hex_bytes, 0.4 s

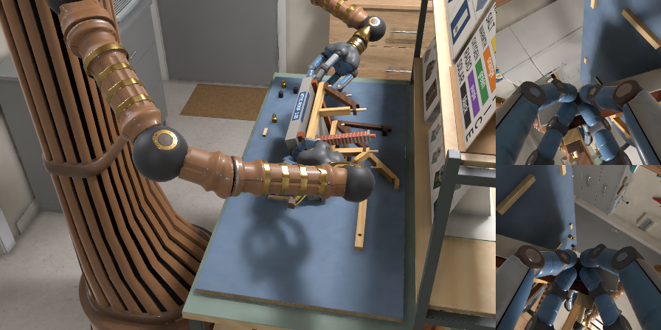R 80 884 1160, -38 40 83, 12 -87 47, 11, tips 0 -16 179, 16 0 179, 1 15 178, -15 -2 178. L 162 884 1524, -70 40 -59, 9 87 48, 11, tips 0 16 179, 16 0 179, 1 -14 178, -15 1 178. Base. Camera 1052, -3 61 79, 100 5 0

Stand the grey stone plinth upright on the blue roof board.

8D27B38B48D07306ABE8F8008008008008008007F080880A7FB8108028CB8478B7726726942E6D8008008008008008007FC7EB80C7F27F4800800800800
